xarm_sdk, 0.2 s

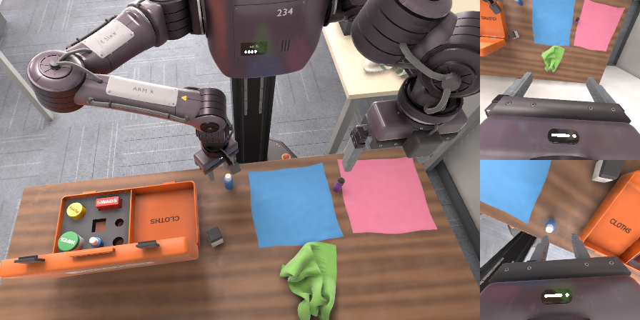R 322 -157 122, 0 0 -100, 54 -84 1, 45. L 537 117 493, 0 0 -100, 0 100 0, 110. Base. Camera 770 -135 939, -50 5 -86, 12 99 -2
right.set_servo_cartesian([322.3, -156.5, 122.4, 179.7, 0.0, 32.5])
right.set_gripper_position(349)
left.set_servo_cartesian([537.0, 116.7, 493.1, 179.9, 0.0, 180.0])
left.set_gripper_position(850)
base.move(0.0, 0.0, 0.0)

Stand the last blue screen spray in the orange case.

right.set_servo_cartesian([314.1, -134.9, 110.3, 180.0, -0.3, 34.5])
left.set_servo_cartesian([537.0, 117.9, 492.6, 179.9, 0.0, 180.0])
